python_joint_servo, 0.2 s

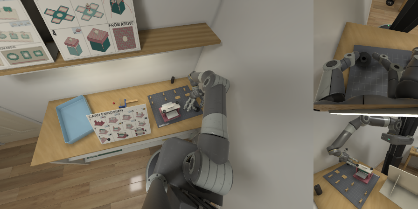R joints -2 83 15 56 -69 103 -136, 592 -10 66, -51 -45 -73, -67 75 0, 36, tips 0 -31 175, 30 124 157, 0 29 178, -30 125 157. Torso joints 928. Base. Head 20 61. Camera 2 180 979, 46 17 -87, 35 -94 0
arm.servo_j([-0.035, 1.441, 0.270, 0.978, -1.199, 1.791, -2.381])
arm.gripper.move(0.036)
arm.move_thumb(0.000, -0.031, 0.175)
arm.move_index(0.030, 0.124, 0.157)
arm.move_middle(0.000, 0.029, 0.178)
arm.move_ring(-0.030, 0.125, 0.157)
torso.move(0.928)
base.move(0.000, 0.000, 0.000)
head.move(0.353, 1.058)

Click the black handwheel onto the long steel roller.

arm.servo_j([-0.043, 1.478, 0.263, 0.923, -1.201, 1.803, -2.408])
arm.gripper.move(0.029)
arm.move_thumb(0.000, -0.029, 0.175)
arm.move_index(0.030, 0.124, 0.158)
arm.move_middle(0.000, 0.026, 0.177)
arm.move_ring(-0.030, 0.124, 0.157)
